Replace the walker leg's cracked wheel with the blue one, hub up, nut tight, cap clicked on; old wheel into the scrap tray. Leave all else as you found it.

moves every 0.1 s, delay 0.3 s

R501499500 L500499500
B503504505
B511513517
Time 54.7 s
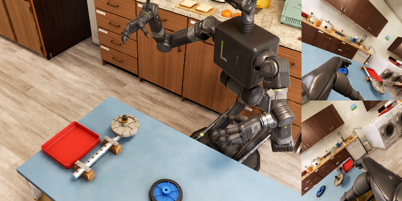C541 R483687583519533408402501481096t515488623i521606624m504606625r487607622l472604602e521741663 L568704450414536537543510590096t515512623i521394624m504394625r487393622l472396602e648759480

B520525532
R499500493 L500503494 B528536545
B533543553
B534545555
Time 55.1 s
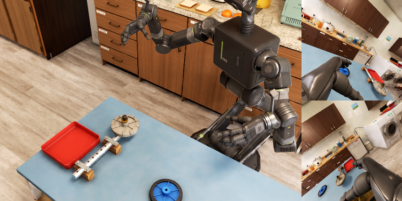C541 R483687576521533408403501478096t515488623i521606624m504606625r487607622l472604602e519741658 L572703446413536534540511591096t515512623i521394624m504394625r487393622l472396602e650759478

B531540550
L501497504 B524532540
B515519525
hold
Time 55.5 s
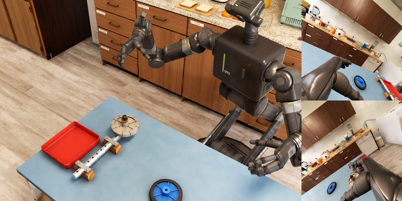C541 R484687529536534413407501463096t515488623i521606624m504606625r487607622l472604602e508741621 L592704414409536521526509596096t515512623i521394624m504394625r487393622l472396602e664759462

hold
hold
hold
hold
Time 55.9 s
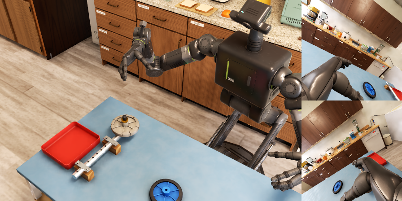C541 R488687513541534415410501457096t515488623i521606624m504606625r487607622l472604602e505741600 L602704405408536515520510598096t515512623i521394624m504394625r487393622l472396602e673759454

hold
hold
hold
hold
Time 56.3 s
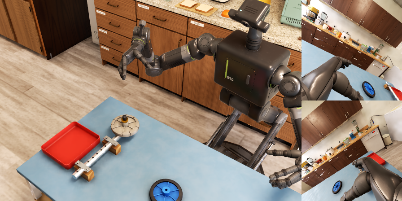C541 R487687513541533415410501457096t515488623i521606624m504606625r487607622l472604602e505741600 L602704405408536515520510597096t515512623i521394624m504394625r487393622l472396602e673759455

Rm500497500
Ri498500500m500480498r500487501l500497502
Ri496500500m501453483r500460494l502476507
Ri495500500m502443459r502439468l506444494
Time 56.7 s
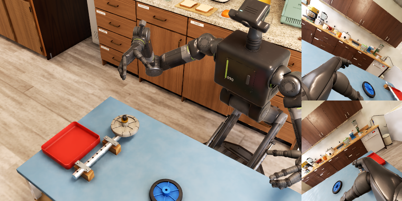C541 R487687514541533415410501457096t515488623i521606624m504606625r487607622l472604602e505741600 L602704405408536515520510597096t515512623i521394624m504394625r487393622l472396602e673759455

Rm502459454r503448451l507438465
Ri498500500m501483466r502474452l505460454
Rr501494473l502489463
Rm500500495l500500487
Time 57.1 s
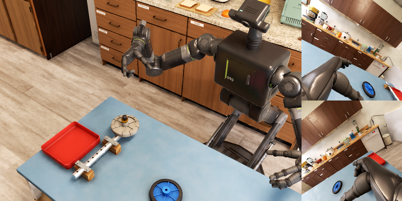C541 R487687513541533415410501457076t515488623i517605624m505551598r488554605l475563606e505741600 L602704405408536515520510597096t515512623i521394624m504394625r487393622l472396602e673759455

Rt500501500i499499500r500500497l500501494
R500496499501502500500t500506501i499493501
R500492498502506500500t500512501i500489501
R499494494504510500500t500509501i500492501
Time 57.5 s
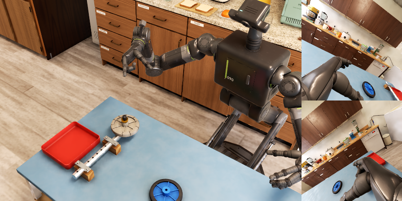C541 R487687513541533415410501457072t515488623i516605624m506544575r490540567l478538562e505741600 L602704405408536515520510597096t515512623i521394624m504394625r487393622l472396602e673759455

R497500490505513500500t500506500i500494500
R496506487506515499500t500502500
R495510486506516499500t500515501i500484501m500499498r500500498l501500499
R496513486506517500500t500502500i500499500m500499500r501500500l501500500
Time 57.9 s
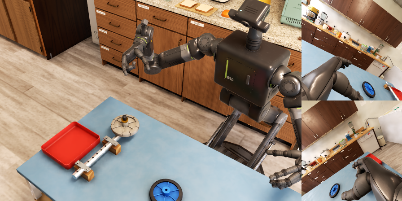C541 R486686511532537413406503467056t515498624i515595625m506544574r490540566l478539560e503737600 L602704405408536515520510597096t515512623i521394624m504394625r487393622l472396602e673759455

R496515487506517500500t500501500
R497515488507517500500m500500501r500500501e495496481
R497515488507517499500e496496476
R497515489506517499500e495493479
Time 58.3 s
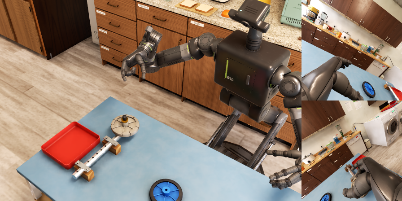C541 R483691505511545411401505491044t515506625i515586626m506543573r490540565l479539559e500733597 L602704405408536515520510597096t515512623i521394624m504394625r487393622l472396602e673759455

R497516489506516500500e494488483
R497517489507516500500e494485482
R498516490507517499500e494484481
R498517491507517499500e495484479
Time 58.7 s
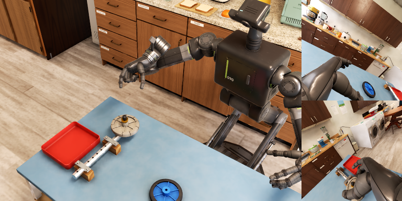C541 R481698500489553416402506516050t515503625i515591625m506543574r490540566l479539559e498731588 L602704405408536515520510597096t515512623i521394624m504394625r487393622l472396602e673759455

R498517491506517499500e496485479
R500517491506515500500e494473484
R501515493506514500500e489454495
R499513497505512499500e490450499
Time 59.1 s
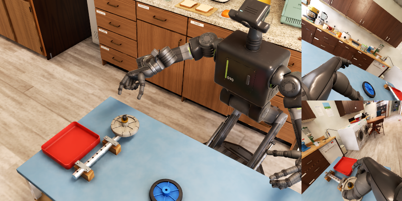C541 R479706496470561427409504540050t515503625i515591625m506543574r490540566l479539559e496725580 L602704405408536515520510597096t515512623i521394624m504394625r487393622l472396602e673759455

R499509501503508499500e495461499
R500506502502504499500e498479499
Re500492499
R500500501
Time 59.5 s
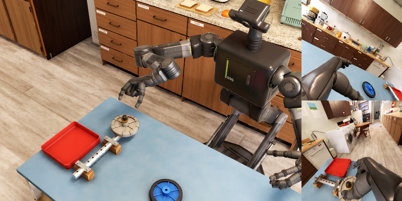C541 R478713494457566438418501558050t515503625i515591625m506543574r490540566l479539559e492709576 L602704405408536515520510597096t515512623i521394624m504394625r487393622l472396602e673759455

R500499501500500500500
hold
hold
hold
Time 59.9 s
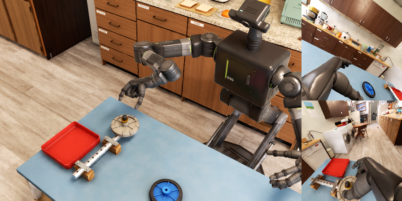C541 R478714494456567440420500560050t515503625i515591625m506543574r490540566l479539559e492704576 L602704405408536515520510597096t515512623i521394624m504394625r487393622l472396602e673759455

hold
R501498502
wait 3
R499506499t500503500i500495500e500497501
R497515496499500501500t500509500i500489500e499495503
R495522494498500502500t500511500i500487500e499494503
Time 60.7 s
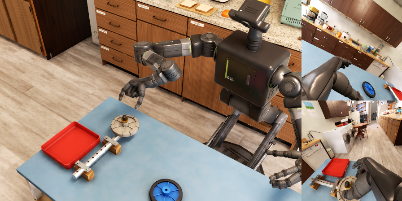C541 R478714494456567440420500560050t515503625i515591625m506543574r490540566l479539559e492704576 L602704405408536515520510597096t515512623i521394624m504394625r487393622l472396602e673759455

R495526493497500502500t500511500i500487500e499495502
R495526493497500502500t500510500i500494500e500496500
R495525494498500501500t500508500i500495500e500498498
R496519496498500501500t500502499i501494499e500499498
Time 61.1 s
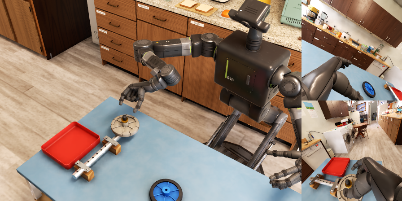C541 R477720492455565439420500560038t515510625i515582625m506543574r490540566l479539559e492702577 L602704405408536515520510597096t515512623i521394624m504394625r487393622l472396602e673759455

R497514497t501521495i503474494m500500498r500500498l500501498e500500498
R499506499t500502500i500498500m500501500r500501500l500501500e500499499
Rt501515497i501487497m500500499r500500499l500500499
R501500500t500495501i499506501m500500501r500500501l500500501
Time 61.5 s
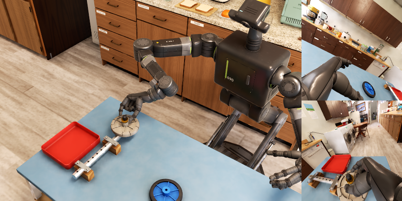C541 R475730489453562437420500560024t515520624i515574625m506543574r490540566l479539559e492701576 L602704405408536515520510597096t515512623i521394624m504394625r487393622l472396602e673759454

Rt499494501i499506501m500500501
Rt499492501i499507501l500500501
Rt499496501
R501499501t500503500i500498500
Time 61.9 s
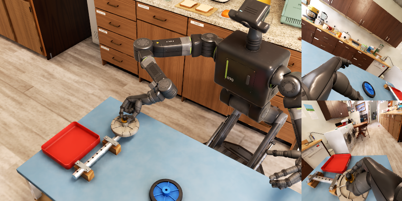C541 R474732489453562437420500560014t516527623i516568624m506543573r490540565l479539559e492701576 L602704405408536515520510597096t515512623i521394624m504394625r487393622l472396602e673759454

R501499501t500506500i500495500
R501500500t500506500e500495499
Rt500505500i500495500e500494499
Rt500504500i500499500
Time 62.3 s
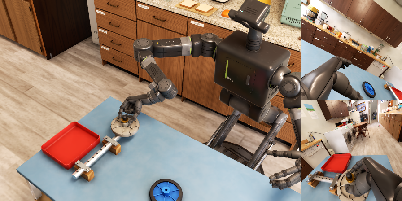C541 R474732488453562437420500560024t515520625i515574625m506544574r490540566l478539560e492701576 L602704405408536515520510597096t515512623i521394624m504394625r487393622l472396602e673759454

Rt500504500
Rt500504500
Rt501510497i501488497
Rt503531487i505465487m500500497r500500498l501500498
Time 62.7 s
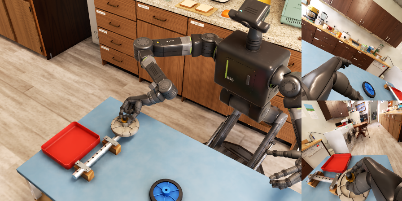C541 R474732488453562437420500560015t515527624i515570626m506544574r490540566l478539560e492699575 L602704405408536515520510597096t515512623i521394624m504394625r487393622l472396602e673759454

R500499501t507548471i510450470r500500497
Rt509552466i511447464m500500497l501500497
Rt508551466m500500497r500500497
Rt508549467m500500497r500500497l501500498
R499498504499499500500t508546469i512444465m500500497l500500498
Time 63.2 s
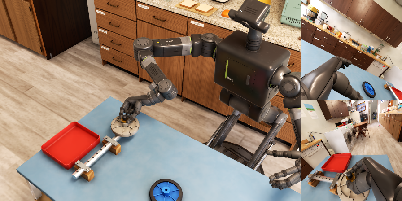C541 R474733487453562437420500560010t515531624i516568625m506544572r490540564l479539558e492699575 L602704405408536515520510597096t515512623i521394624m504394625r487393622l472396602e673759454

R498498506499492500500i512443464m500500497r500500497l500500498
R497498507500485500500
R496498507500482500500t507545470m500500497r500501497l500501498
R495497506499481500500
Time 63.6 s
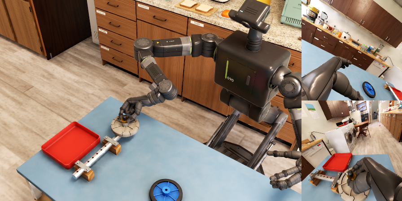C541 R475733487455562435418500557008t515536622i515572624m506544568r490540561l479539555e492699575 L602704405408536515520510598096t515512623i521394624m504394625r487393622l472396602e673759455

R495498504499480500500i512444466m500500497r500501498l500501498
R495497504500480500500
R495497504500480500500t505546469m500501498r499501498l500501498
R495497504499480500500
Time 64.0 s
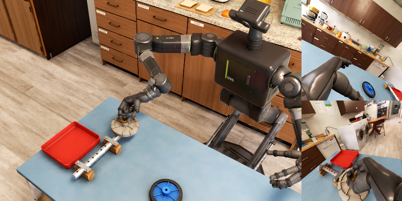C541 R475733488473562426406500534008t517534623i515571623m506544565r490541558l479540553e491699588 L602704405408536515520510597096t515512623i521394624m504394625r487393622l472396602e673759454

R494497503499480500500
R494497503499480500500r500502499
R494497502499480500500
R494498502499480500500e505492517
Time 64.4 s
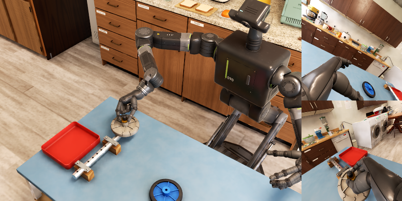C541 R475733488495562422400500506009t518534623i515571623m506545563r490542556l478541551e492699600 L602704405408536515520510597096t515512623i521394624m504394625r487393622l472396602e673759454

R494498501500479500500
R493498501500481500500
R494498501499489500500
hold
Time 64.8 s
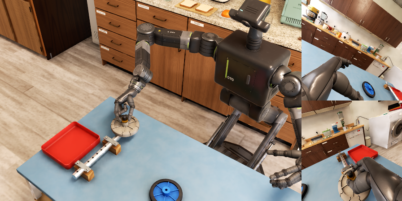C541 R475733488518562424403500477008t516535623i515571623m506545563r490543556l478541551e494697608 L602704405408536515520510597096t515512623i521394624m504394625r487393622l472396602e673759455

hold
hold
R496497500t502527488i506468489
Rt501500500i500499500
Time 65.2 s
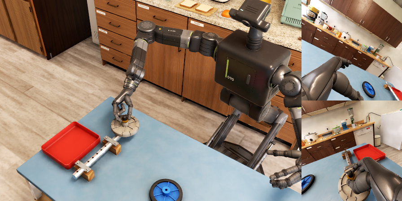C541 R474733488529562427407500463009t516534623i515571623m506545563r490543556l478541551e495695610 L602704405408536515520510597096t515512623i521394624m504394625r487393622l472396602e673758455

R496497500t500499500i500501500
Rt500501499i500504500
Rt500502499i500504500
R499498501t501501499i500504500
Rt500490500i500510501m500499504r500498504l500500502
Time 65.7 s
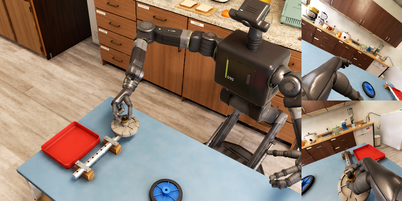C541 R474732488529561427407501464014t516529624i515571623m506545563r490543556l478541551e495695610 L602704405408536515520510597096t515512623i521394624m504394625r487393622l472396602e673758455

Rt500478500i500516502m500498507l500499503
Rt500471500i500520502m500498508r500498507l501498506
Rt500480500i501516501m500500506r500500504l500499503
Rt500492500i501507500m500501505r500500503
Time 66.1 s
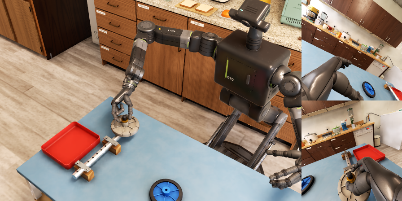C541 R473732488529561427407500464022t516524624i514579624m506544565r490542557l478541552e495695610 L602704405408536515520510597096t515512623i521394624m504394625r487393622l472396602e673758455

R501499500501500501500i501500500r500500502l500500502
R500498500505500502500i500497500r500500502
R501497499509500503500i500496500r500500502
R501497498513501504500i500496500r500500502l500500502
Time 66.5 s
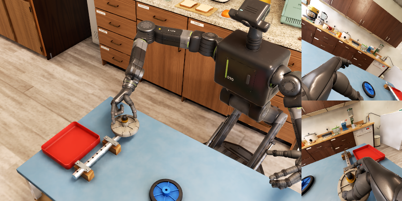C541 R473732488529562427407500464054t515501624i515597625m506543573r490541562l478540556e495695610 L602704405408536515520510597096t515512623i521394624m504394625r487393622l472396602e673758455

R501496498516502506500
R500496498517502506500r500499501l501500501
R500496498518502506500r500499501
R500497497518501506500l501499501e498480475
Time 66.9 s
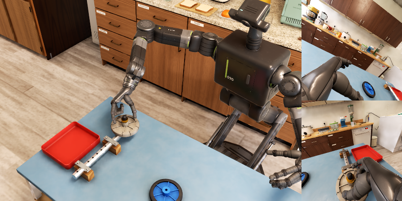C541 R473732488524573436406501465051t515502624i515592626m506544574r490541565l478540558e494692606 L602704405408536515520510597096t515512623i521394624m504394625r487393622l472396602e673758455

R500497497518501506500
R499497497517502506500
R498497497517502506500
R497499497518502506500
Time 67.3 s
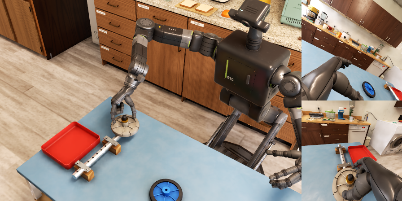C541 R472732487516589457406501467051t515502624i515591626m506544574r490540566l479539559e493685597 L602704405408536515520510597096t515512623i521394624m504394625r487393622l472396602e673759455

R497499497517501506500
R497499497516501506500
R497499498513501505500
R499498498510501503500
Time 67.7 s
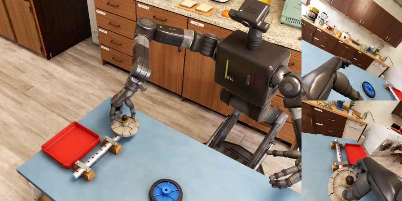C541 R471731487507598481405501470051t515502624i515591626m506544574r490540566l479539560e494678585 L602704405408536515520510597096t515512623i521394624m504394625r487393622l472396602e673759455

R499499500506501502500
hold
hold
R500499501500500500500
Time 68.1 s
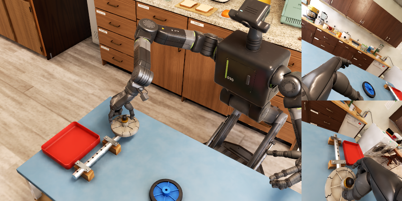C541 R470731486501600499404501471051t515502624i515591626m506544574r490540566l479539560e495674574 L602704405408536515520510597096t515512623i521394624m504394625r487393622l472396602e673759455

hold
hold
R500500487
R499500475
R493500481
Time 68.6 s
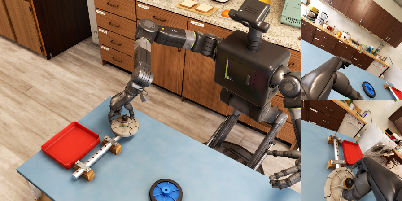C541 R469731486500600500404500472051t515502624i515591626m506544574r490540566l479539560e496674573 L602704405408536515520510597096t515512623i521394624m504394625r487393622l472396602e673759455

R488499498
R491498514
R496498523
R494499526
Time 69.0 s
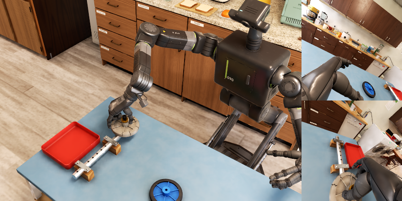C541 R468732479500600500404500472051t515502624i515591626m506544574r490540566l479539560e497675565 L602704405408536515520510598096t515512623i521394624m504394625r487393622l472396602e673759455

R490500526t494502500
R498500521t492506501
R510499512t493507501e500496510
R518499496t498502500e503492496
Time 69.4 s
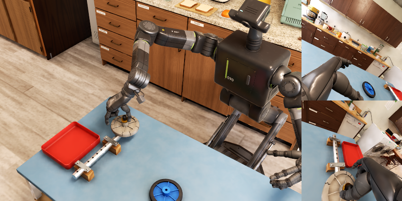C541 R466732485500600499404500472055t522498624i515591626m506544574r490540566l479539560e496675572 L602704405408536515520510597096t515512623i521394624m504394625r487393622l472396602e673759455

R516498482t501500500e504495480
R507499472t502499500
R498499470
R490499482
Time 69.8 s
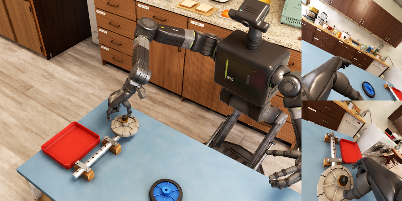C541 R468732490500600499404500472049t513503625i515591626m506544574r490540566l479539560e495674576 L601704405408536515520510597096t515512623i521394624m504394625r487393622l472396602e672759455

R487499498
R491499514
R496499523
R494499526
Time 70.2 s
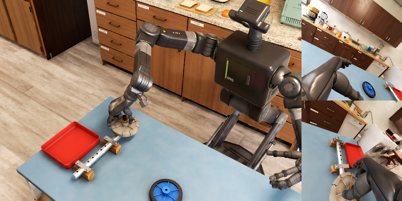C541 R468732479500600500404500472050t515502625i515591626m506544574r490540566l479539560e497674565 L602704405408536515520510598096t515512623i521394624m504394625r487393622l472396602e673759454

R490499526t494501500
R498499521t492506500
R511499512t494508500
R518499496t499503500
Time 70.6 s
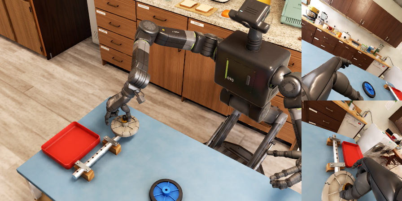C541 R466732485500600500404500472055t522497624i515591626m506544574r490540566l479539560e496675572 L602704405408536515520510597096t515512623i521394624m504394625r487393622l472396602e673759455

R516498482t501500500
R508499472
R498499470
R490499482
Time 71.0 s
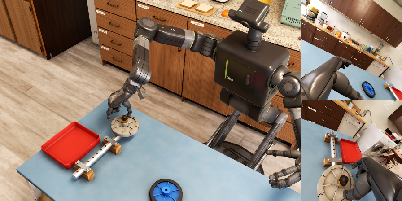C541 R468732490500600500404500472049t513503624i515591626m506544574r490540566l479539560e495674576 L601704405408536515520510597096t515512623i521394624m504394625r487393622l472396602e673759454

R487499499
R491499514
R496498523
R494498526
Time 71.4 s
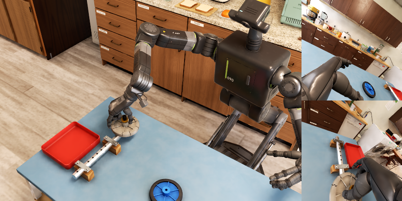C541 R468732479500600500404500472050t515503624i515591626m506544574r490540566l479539560e497675565 L602704405408536515520510598096t515512623i521394624m504394625r487393622l472396602e673759454

R490499526t493500500
R498500521t491505501e499496519
R510500513t492507501
R518499496t498503500
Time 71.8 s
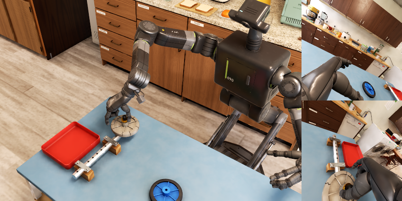C541 R466731485500600500404500472055t522498624i515591626m506544574r490540566l479539560e495675572 L602704405408536515520510598096t515512623i521394624m504394625r487393622l472396602e673759455

R515498482t501500500
R507499472
R498499471t502499500
R491499482
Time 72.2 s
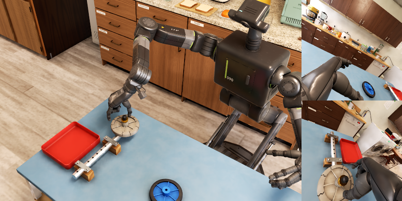C541 R468732490500600499404500472050t513503625i515591626m506544574r490540566l479539560e495674576 L601704405408536515520510597096t515512623i521394624m504394625r487393622l472396602e672759454

R487499498
R490499514
R495499523
R494498526
